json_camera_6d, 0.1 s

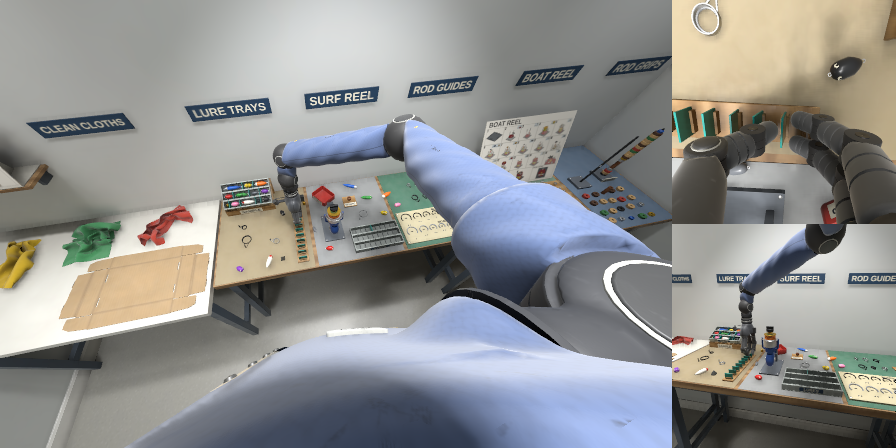R -190 -31 1100, 0 56 83, -19 -81 55, 13, tips 0 -18 177, 15 17 178, -15 17 178. Head -15 56. Camera 937, 0 -55 -83
{"arm": {"position": [-0.190, -0.031, 1.100], "rotation": [-0.981, 0.159, -0.108, -0.192, -0.811, 0.552], "gripper": 0.013, "thumb": [0.000, -0.018, 0.177], "index": [0.015, 0.017, 0.178], "middle": [-0.015, 0.017, 0.178]}, "head": [-0.263, 0.979]}

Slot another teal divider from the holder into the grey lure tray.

{"arm": {"position": [-0.190, -0.030, 1.100], "rotation": [-0.981, 0.159, -0.108, -0.192, -0.811, 0.552], "gripper": 0.012, "thumb": [0.000, -0.016, 0.177], "index": [0.015, 0.015, 0.178], "middle": [-0.015, 0.015, 0.178]}, "head": [-0.261, 0.979]}
